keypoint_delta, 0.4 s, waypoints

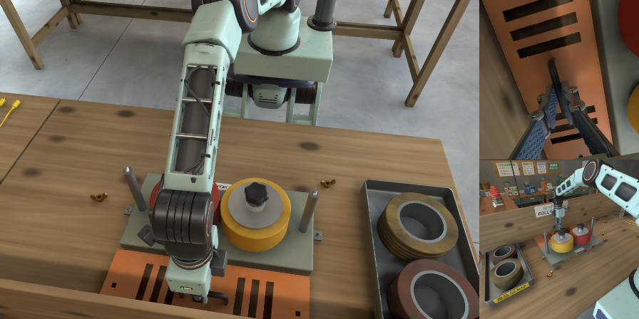R -67 664 216, 0 100 -1, 15 1 99, 11. Base. Camera 729, 1 77 63, 100 -1 0

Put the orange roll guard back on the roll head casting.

R503365520502500512499500489 B500500500
